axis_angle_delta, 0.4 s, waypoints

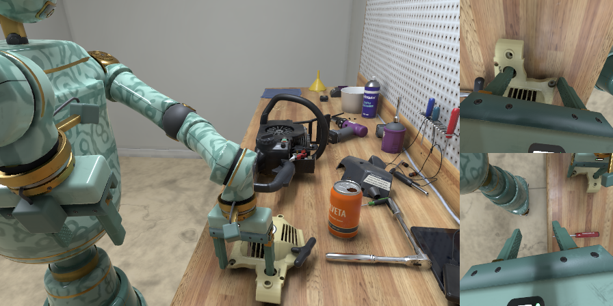R 352 -287 231, -5 34 -94, 98 18 1, 61. L 518 -111 32, 7 -7 -99, -98 16 -9, 85. Camera 606 -553 475, -21 89 -41, 98 20 -6

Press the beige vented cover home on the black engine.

right position: 0.0 0.0 0.0; rotation: -0.78 0.36 -0.50 0.1
left position: 0.2 3.9 12.2; rotation: 0.82 -0.57 -0.08 0.5; gripper: 7.0
